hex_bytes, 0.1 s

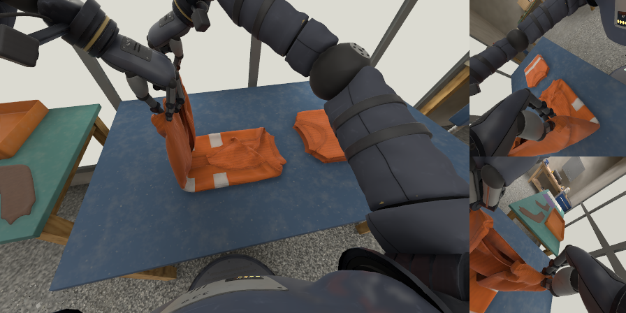R -178 220 479, -13 97 23, -98 -9 -17, 0, tips 13 37 125, 23 47 125, 7 50 125, -10 43 56, -22 41 51. L -146 219 290, -10 99 13, -98 -8 -16, 0, tips 15 -38 124, 25 -52 126, 7 -54 126, -10 -43 56, -22 -42 51. Base. Head -10 52. Camera 1320, 0 79 61, 100 0 0

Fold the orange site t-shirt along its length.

8148708077FB8067CEFFF8008008008008008008008008008008008008008008008118518017F98027CFFFF8008008008008008008008008008008008008008008008008007D5800800
